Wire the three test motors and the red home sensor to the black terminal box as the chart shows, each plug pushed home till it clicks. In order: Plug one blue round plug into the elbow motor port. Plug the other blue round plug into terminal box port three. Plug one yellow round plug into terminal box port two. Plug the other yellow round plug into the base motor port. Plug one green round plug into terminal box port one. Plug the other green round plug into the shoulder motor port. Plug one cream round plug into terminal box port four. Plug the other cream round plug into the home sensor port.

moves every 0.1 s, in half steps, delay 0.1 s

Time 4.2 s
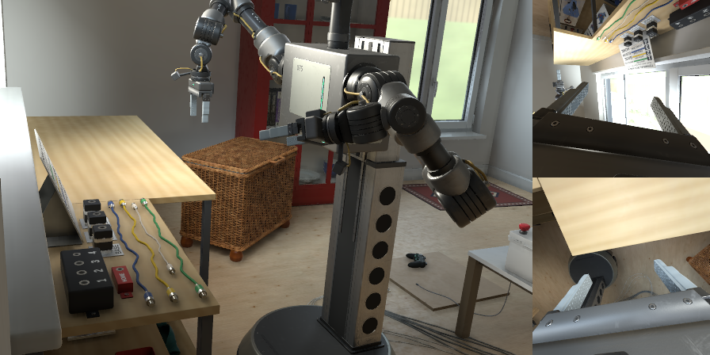C516 R450602746500600500457500590110e467498795 L510575570417531546446474420110e613596546

hold
B500500503
B500500509
B500500519
B500500529
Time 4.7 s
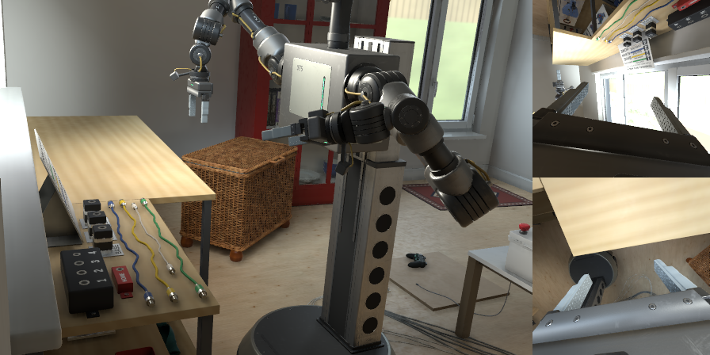C516 R449603743500600500455500589110e464498792 L513575569416531544448474419110e617596547

L502500499 B500500539
R501500498 B500500546
R499500498 L502500499 B500500554
B500500561
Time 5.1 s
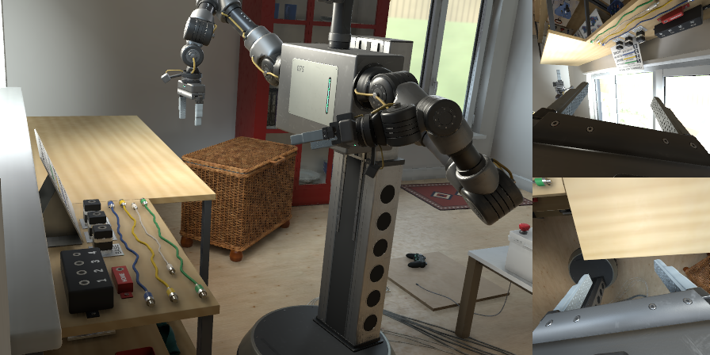C516 R442603726500600500443500582110e451498777 L531575562411531532460474412110e636596556

B500500567
B500500571
L502500501 B500500575
B500500578
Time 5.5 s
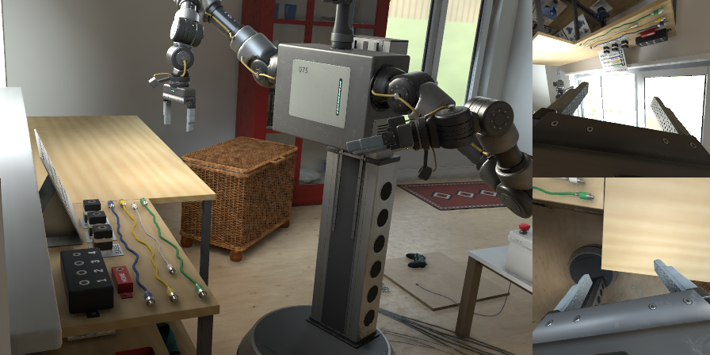C516 R438603702500600500429500570110e438498758 L555575558406531515476474406110e656596568

B500500581
R502498499 B500500580
B500500580
R500500500 B500500578
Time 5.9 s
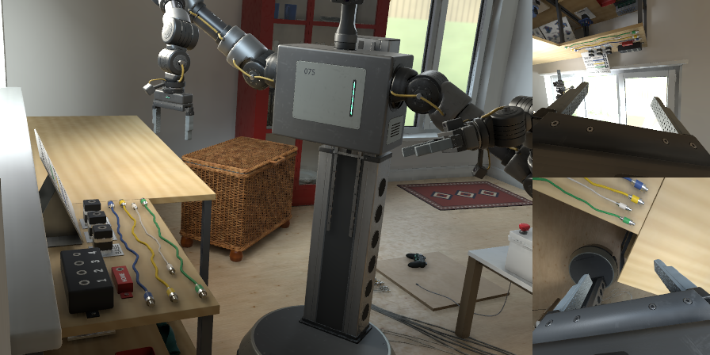C516 R439602667500600500412500548110e424498716 L591576560406531489503474403110e688596601

B500500576
B500500571
B500500566
B500500562
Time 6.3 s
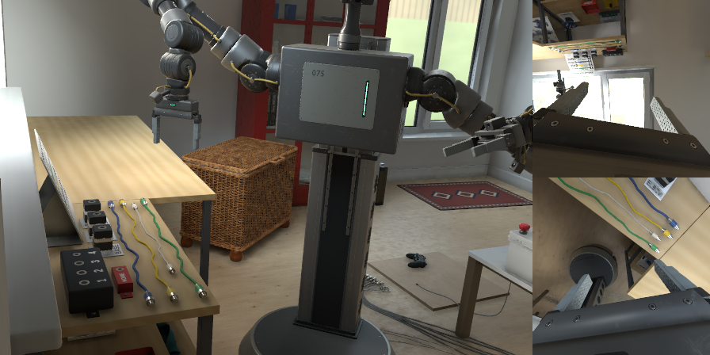C516 R447603639500600500404500528110e422498684 L619575568410531468524474406110e705596630

B500500554
R499500502 B500500546
L498500499 B500500537
B500500529
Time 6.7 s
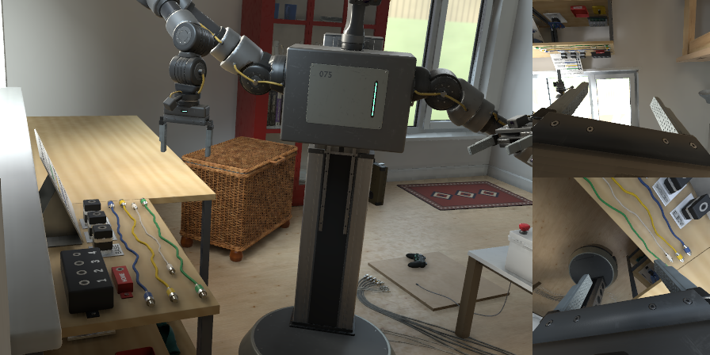C516 R456602623500600500401500514110e424498664 L636576577416531456537474411110e712596650

B500500520
R499500502 L498500499 B500500510
B501500499
R498500501 L498498499 B504500489
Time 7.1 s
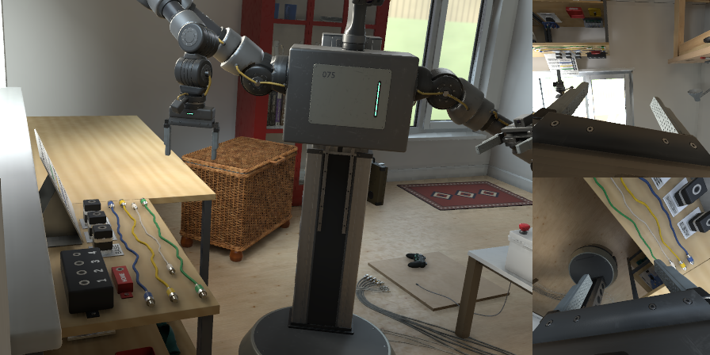C516 R458602619500600500401500510110e425498658 L640576580418531453540474412110e713596656

B508500479
R498502499 L497500497 B512500468
R498502499 B516499458
L497500497 B520499450
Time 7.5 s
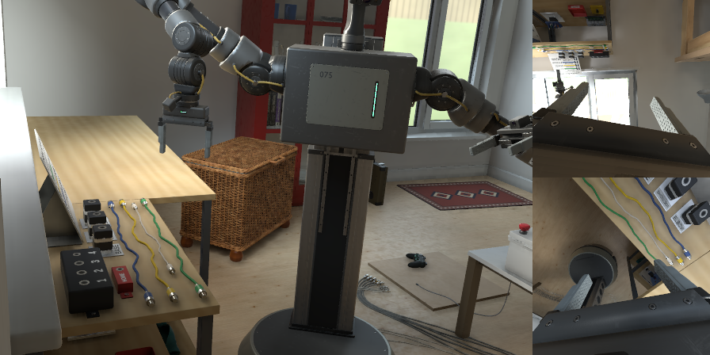C516 R451602625500600500402500519110e422498667 L628575568414531460532474409110e709596637

R498500501 B523499443
B526499437
B528498431
L498500499 B529498426
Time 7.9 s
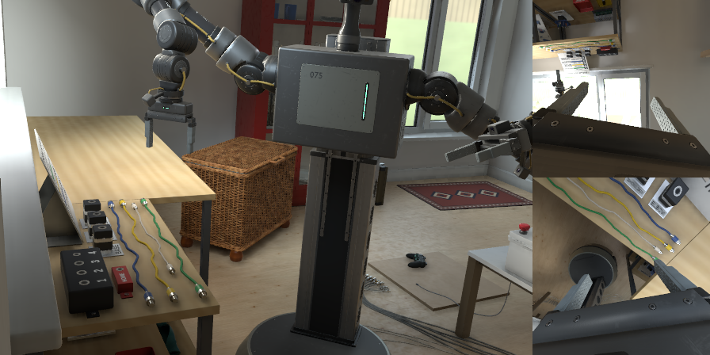C516 R441602635500600500406500535110e418498679 L606575550408531475517474405110e699595610

B530498423
R499500502 L498500501 B532498422
B532498421
B531498421
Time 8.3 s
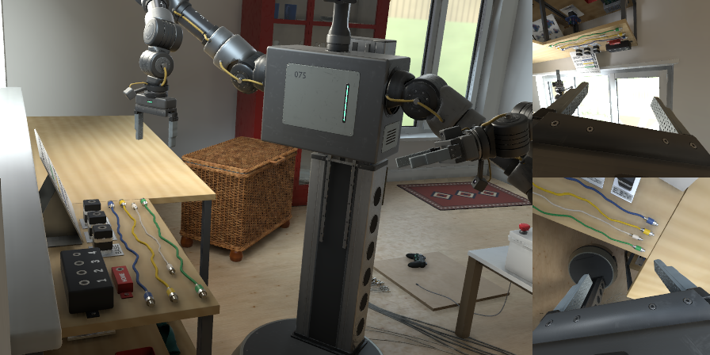C516 R428602653500600500417500556110e417499701 L570575532405531497494474404110e674595569

B531497422
B530498426
B527498433
B525498438
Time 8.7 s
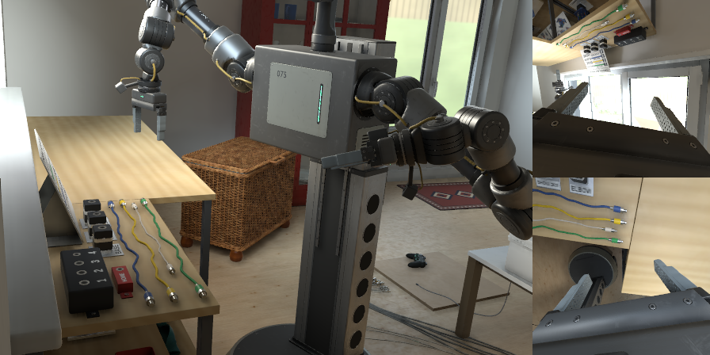C516 R421603672500600500432500573110e421499722 L530576522407532519472474407110e640595533

B522498444
B519499454
R500500500 L502498501 B515499464
B512499471
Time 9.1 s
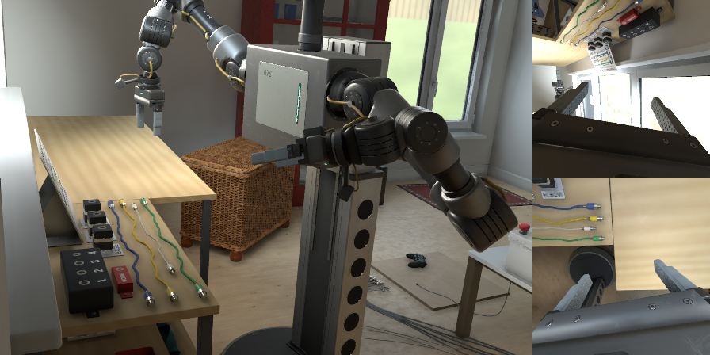C516 R418603688500600500446500584110e428499739 L500575521412532535457474414110e606595511

L504500499 B508499481
B503499491
R501498498
hold
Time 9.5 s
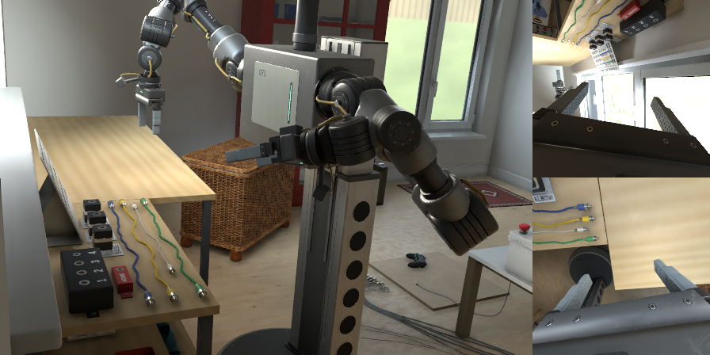C516 R418603691500600500449500586110e430498741 L494576522413531538454474415110e599595508

hold
L500500500
hold
hold
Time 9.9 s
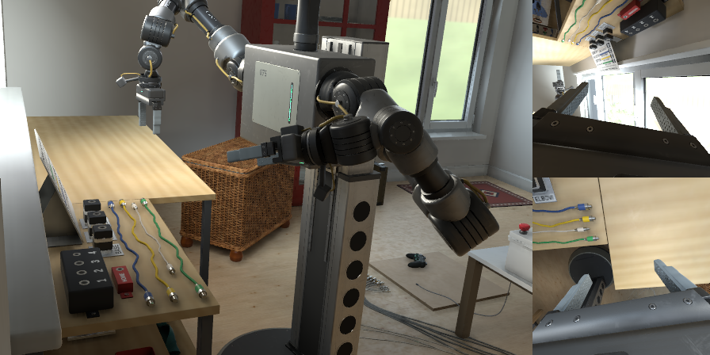C516 R418602691500600500449500586110e430498741 L494575522413531538454474415110e599596508

hold
hold
hold
L490498497511496491497 B500500500
L480494496522490481491
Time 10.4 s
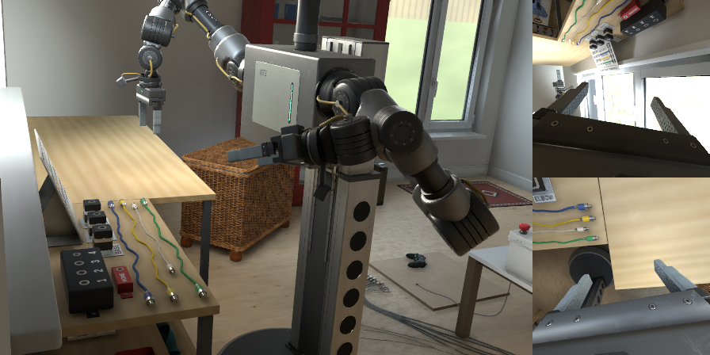C516 R418602691500600500449500586110e430498741 L495575522413531538454474415110e599596508

L469492493532484470500
L463490491540478462494
L459490490543476460500
L460490493540474462494
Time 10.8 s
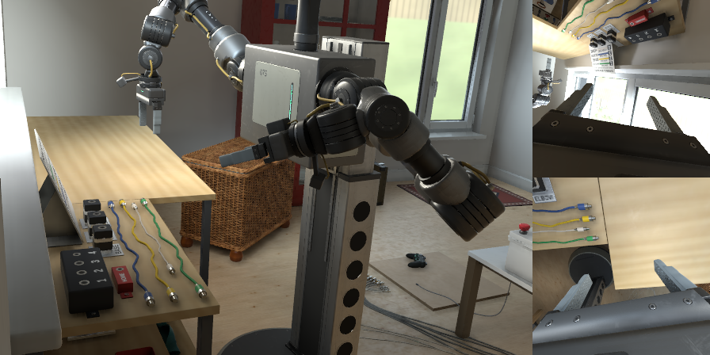C516 R418602691500600500449500586110e430498741 L488574520417542536463506407095e597577498

L469492493532478470500e497378474
L481494493521482477500e496416486
L485496494515486484500
L485496496514488487500
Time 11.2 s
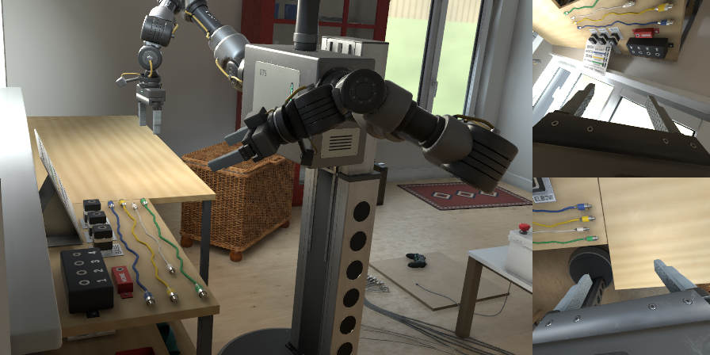C516 R418602691500600500449500586110e430498741 L483573519421551534478530407089e596560495

L485498496514490487500
L485500496515490485494
L476498495519482476500
L468496497528474467488e399510475
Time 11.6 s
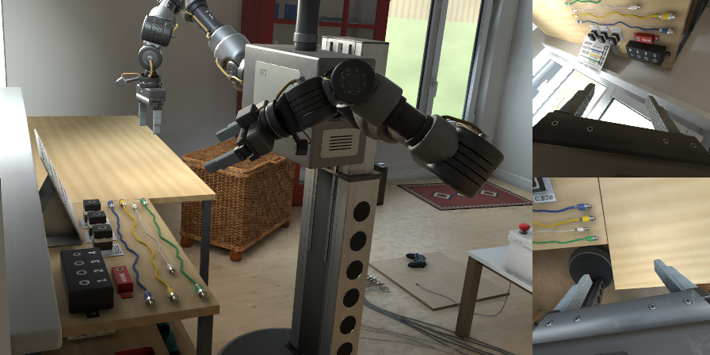C516 R418602691500600500449500586110e430498741 L479572518424555534491542410084e583565491

L458496494532466459500e395480476
L457502492531460457493e404456481
L457504492527456456500e408444486
L458508494523456455493e421426494
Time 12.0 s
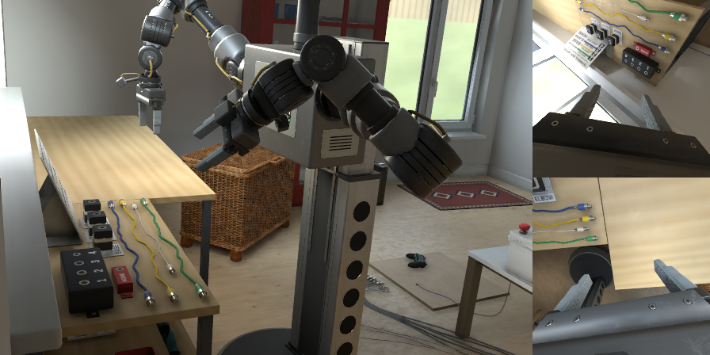C516 R418602691500600500449500586110e430498741 L471572516434569530527559424070e563558487

L458512494519454456500e429408501
L458516494513450456494e429402507
L460522495506448456500e420400517
L459528497498446458493e413398527
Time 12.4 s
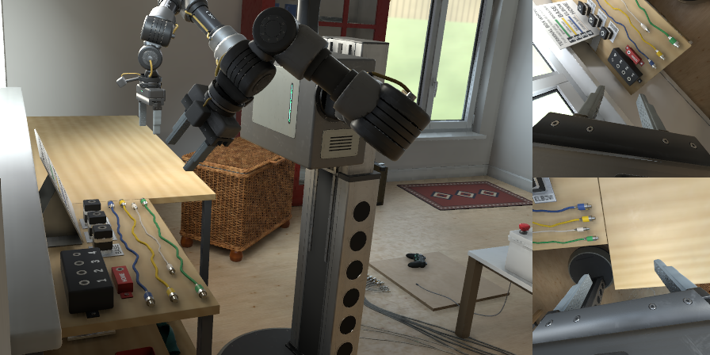C516 R418602691500600500449500586110e430498741 L462575515449584520567553448057e548539488

L459534497489446459500e402402538
L459538497481446463493e391408552
L461546497474446466500e381416566
L465554498468448468495e372428582
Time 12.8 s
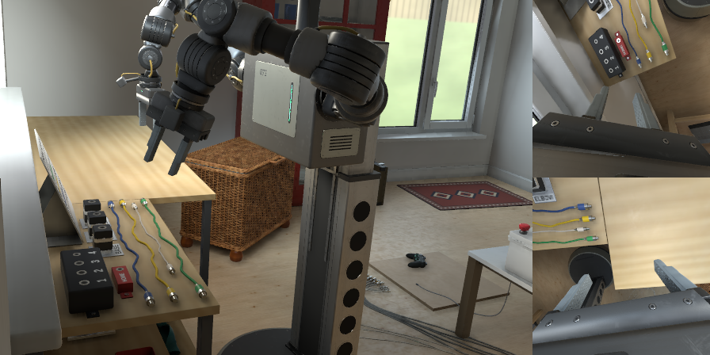C516 R418602691500600500449500586110e430498741 L454582514471596497593527476043e526520498

L470566502460452472500e364446596
L476582505457454475500e358468609
L485594508458458480500e364492613
L495602509463466483500e377516608
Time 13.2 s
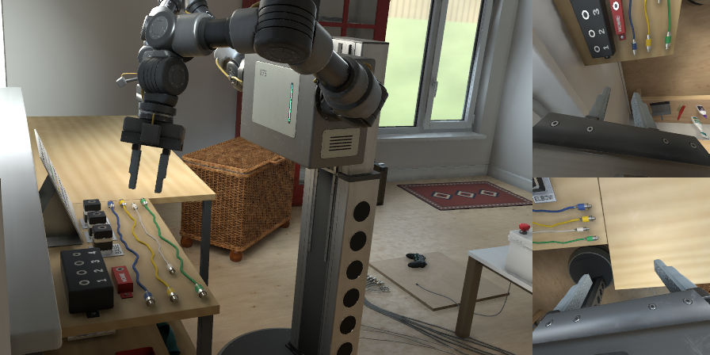C516 R418602691500600500449500586110e430498741 L448596514496594465600506506038e499513518

L505604510470474487500e397532599
L512602510476478489497e414550582
L514594510479482492497e433566558
L516588511483484493497e447578541
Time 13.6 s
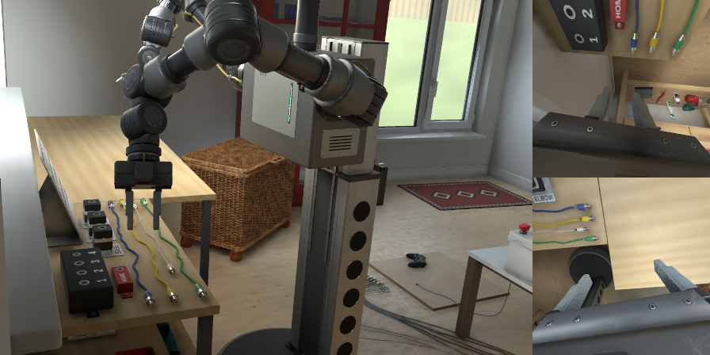C516 R418602691500600500449500586110e430498741 L449617516513584447597500525035e480522535

L514582510485488496500e457578533
L512574510487488496500e464574531
L510560507488490497500
L509542505492492498500
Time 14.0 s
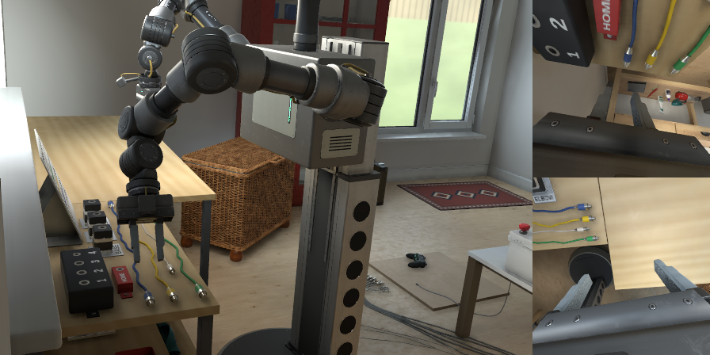C516 R418602691500600500449500586110e430498741 L451631517520578441595500533035e474534540

L505524504496496499500
L502510501
hold
L500500500
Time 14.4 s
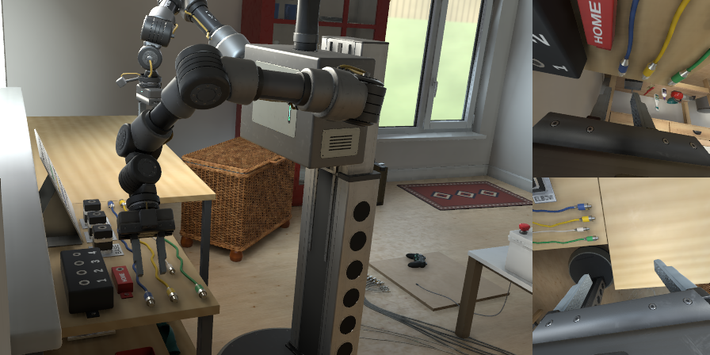C516 R418602691500600500449500586110e430498741 L452637518524576439593500536035e471541543

hold
R499500504498502499495
R496500520492506500500
R496502536485510502490
R501512542477510500500
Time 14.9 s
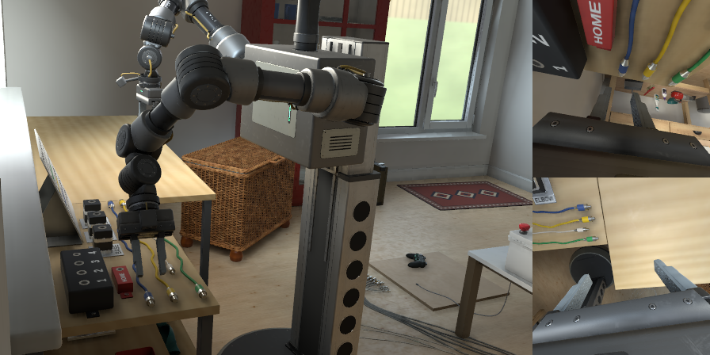C516 R417602692500600498450502587108e431500745 L452637518524576439593500536035e471541543

R507522535470508498495e559604615
R514532510466502494500e552608594
R516540486464496494495e541596568
R519542462466488494500e518574538
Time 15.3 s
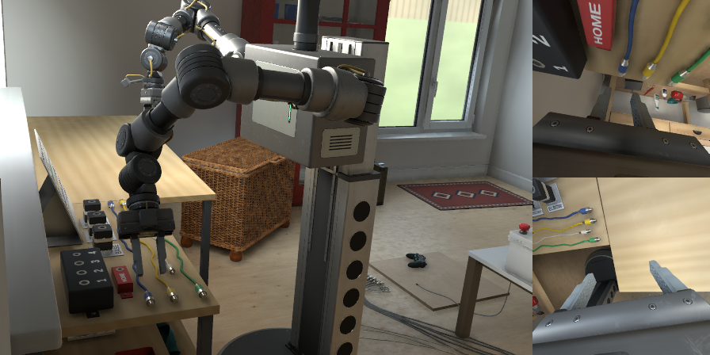C516 R419606699501597477455521587095e442520768 L452637518523576439593500536035e471541543

R521540448468482497495
R522536438470478498500
R520530431471474498495
R520524424475470499500
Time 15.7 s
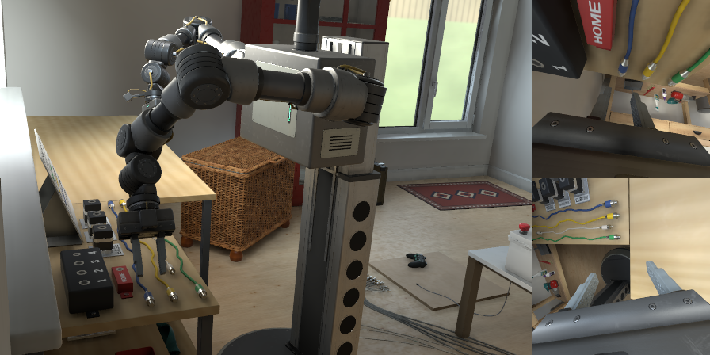C516 R423615687510588454445543571080e441537773 L452637518523576439593500536035e471541543

R520520424479468500495
R521514427483466501500
R521510427484466504494
R520508431488464507500
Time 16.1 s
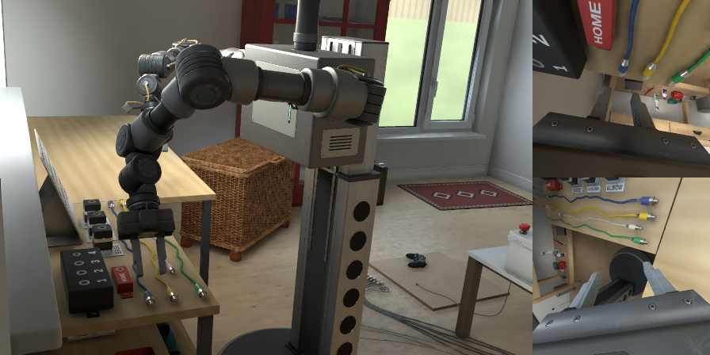C516 R427619674520582446432552553075e434555769 L452637518523576439593500536035e471541543

R519506435491462508495e445598430
R518506443495462509500e442564425
R517506449497462510495e444542426
R512506458501464511500e446526426
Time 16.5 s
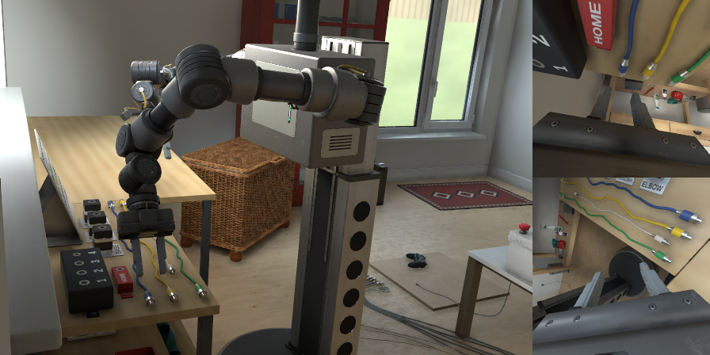C516 R431621661530579447419551529064e424576756 L452637518523576439593500536035e471541543

R509506463502464513495e448512427
R504506472506466514500e451502426
R500508479510466515495e453484432
R494510486512466516500e454462437
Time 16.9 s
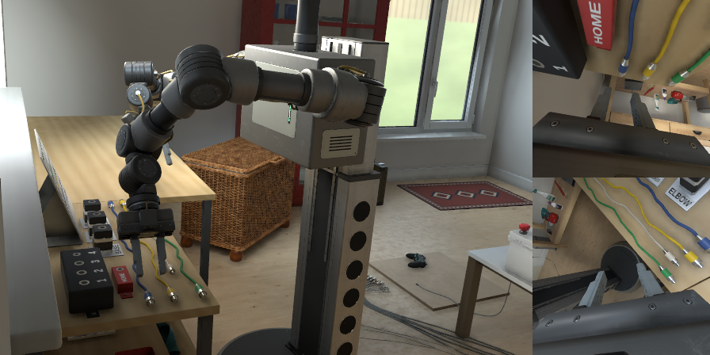C516 R433622653536583457410543508054e413579741 L452637518523576439593500536035e471541543

R488510492514468516495e456446442
R482510499518470518500e458432442
R476512505522474519495e463428441
R468512512526476520500e468428439
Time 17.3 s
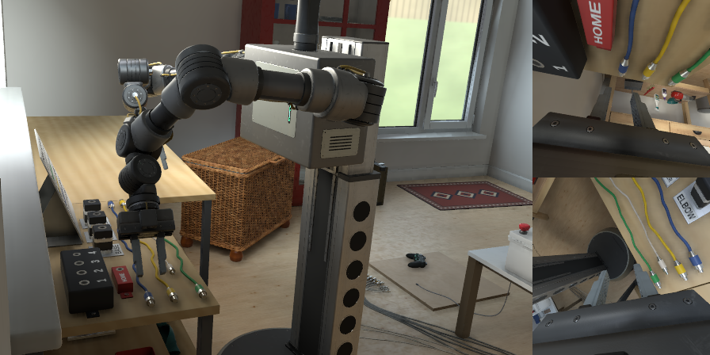C516 R430624651534590473406533490044e404570729 L452637518524576439593500536035e471541543

R462514516526478518497e470426437
R457514519528480518500e474426437
R454514522530482519500e482430432
R452512522532486520500e487432423
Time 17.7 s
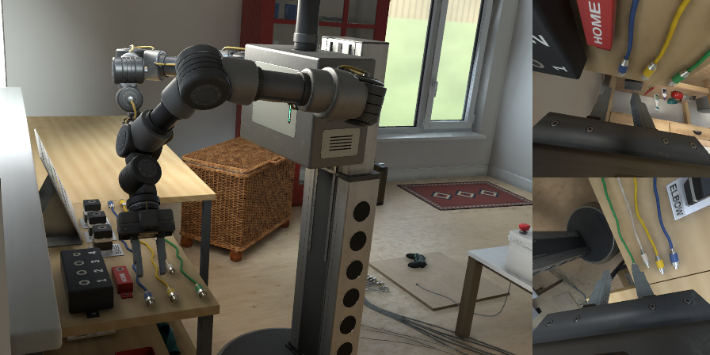C516 R422627654523597498405522479036e398551713 L452637518524576439593500536035e471541543

R453512520534488520500e488438419
R453514518534490520500e494446411
R454516514534490518500e498456404
R455516510534490518500e503466397
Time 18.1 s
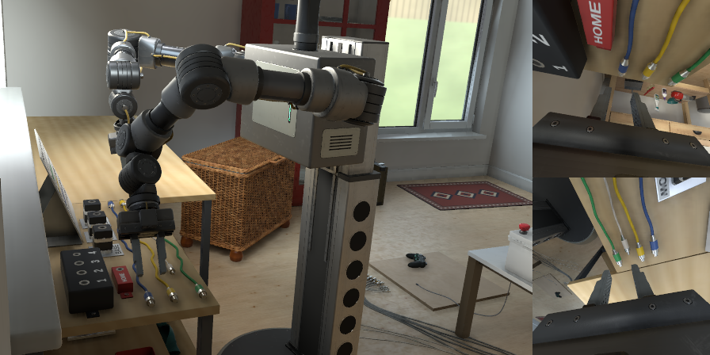C516 R412631658509597522404514475036e397540695 L452637518523576439593500536035e471541543

R459516505534490520500e509472390
R465518498534490520500e515484382
R469518491532490520500e523496377
R471516483529490521500e528504379
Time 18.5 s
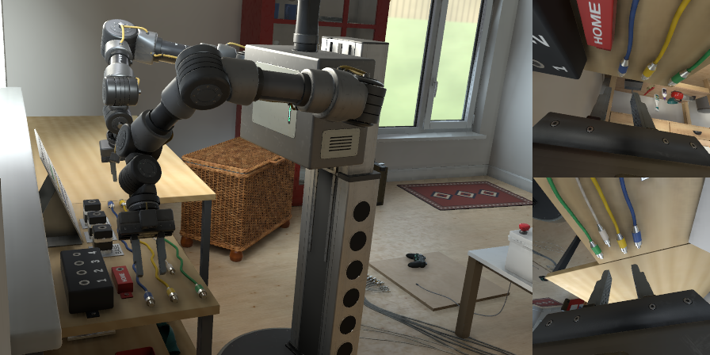C516 R405634659496591542405509471036e398537678 L452637518523576439593500536035e471541543

R476516481529488521500e534514381
R483512480524490519500e536514398
R491508481516492515500e533508420
R495504488510496509500
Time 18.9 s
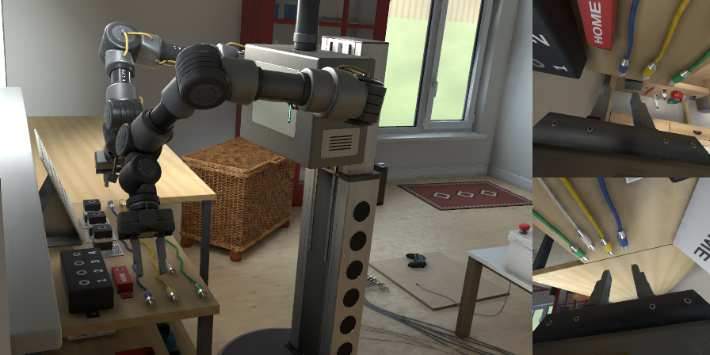C516 R399637656480579558406502466036e405538655 L452637518523576439593500536035e471541543

hold
R500500500
hold
hold
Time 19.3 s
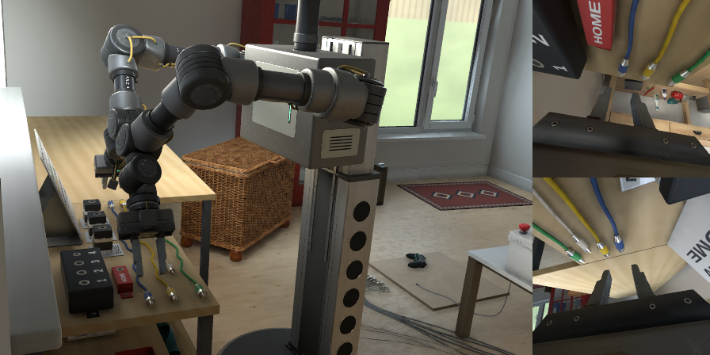C516 R399637654476575562407500464036e408539649 L452637518523576439593500536035e471541543

R498514499500498500497e505502491 L498514499
R496532501500498500495e507512483 L496530499500500500495
R494548498e505530483 L494546500
R492554498498500499496e504538485 L492550500500500500492
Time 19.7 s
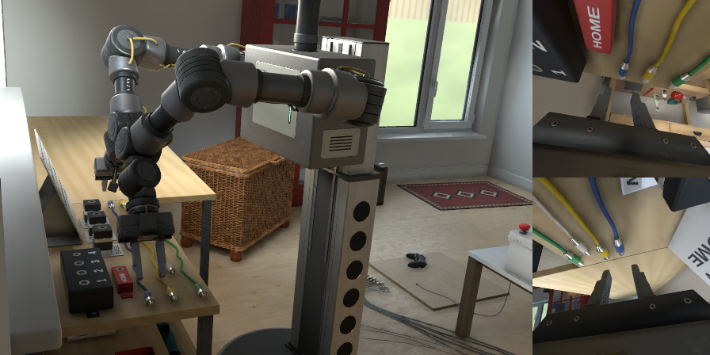C516 R398641654476575561407500463031e409542646 L451641518524576439593500536035e470545544

R494550498e503540488 L496546501
R498538499 L498534499
R502524501 L500522500
R502514501 L500514500
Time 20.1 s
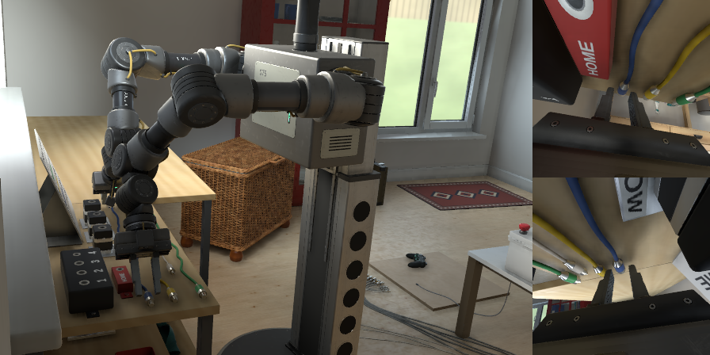C516 R397650654476575561407500463028e409548645 L450649518524576439593500536027e470551545

R500506500
R500502500500500500497
R500500500500500500497
L502498501500498500473
